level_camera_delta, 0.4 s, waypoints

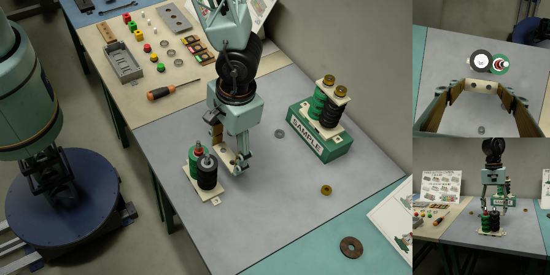R 62 864 582, -2 100 -2, -52 1 85, 99. Camera 970, 0 81 59, 100 0 0

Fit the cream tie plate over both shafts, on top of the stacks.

R468411488497503508492
